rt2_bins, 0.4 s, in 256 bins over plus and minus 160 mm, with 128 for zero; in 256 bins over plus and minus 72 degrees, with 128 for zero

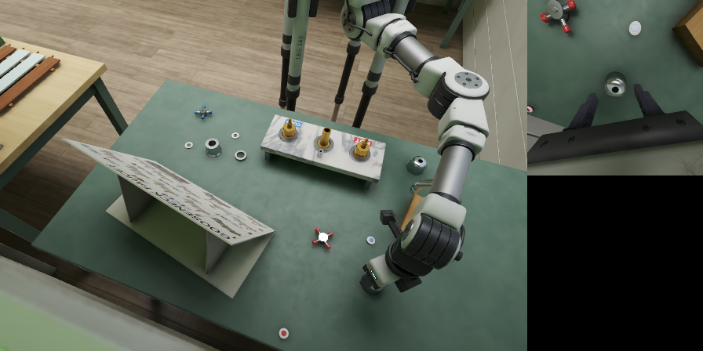R 898 -71 62, 0 -1 -100, -31 95 -1, 65. Base. Camera 1040 -330 719, -54 3 -84, 6 100 0

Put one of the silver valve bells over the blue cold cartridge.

0 128 129 98 128 128 128 105 128 128 128
